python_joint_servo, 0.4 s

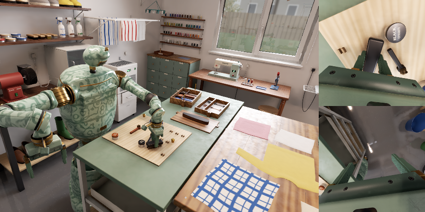R joints 132 81 -109 91 -130 128 -24, 432 -527 174, 1 0 -100, -21 -98 0, 110. L joints 81 6 -66 68 110 -128 -21, 566 30 38, 0 -1 -100, -85 53 -1, 35. Torso joints 286. Base. Camera 1107 -828 757, -48 77 -42, 83 55 7
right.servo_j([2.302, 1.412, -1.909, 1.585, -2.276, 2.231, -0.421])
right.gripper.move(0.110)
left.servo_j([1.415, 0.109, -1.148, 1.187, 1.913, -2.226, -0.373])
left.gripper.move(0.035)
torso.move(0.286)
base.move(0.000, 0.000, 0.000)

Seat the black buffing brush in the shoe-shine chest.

left.servo_j([1.437, 0.111, -1.152, 1.194, 1.947, -2.245, -0.352])
left.gripper.move(0.025)
